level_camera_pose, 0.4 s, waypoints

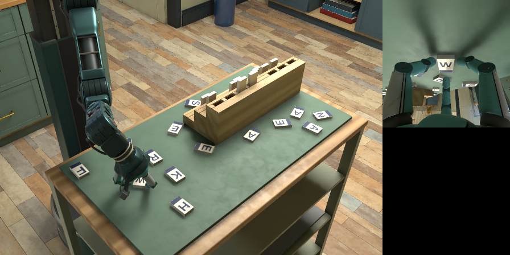R -151 887 858, 7 91 41, -79 -21 58, 50, tips 0 -33 152, 29 17 152, -29 17 152. Base. Camera 1776, 0 63 78, 100 0 0
R462722464507591541421479558050t500500500i500500500m500500500 B500500500

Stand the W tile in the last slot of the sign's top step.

R463721465505591542421479557025t500513500i488493500m512493500
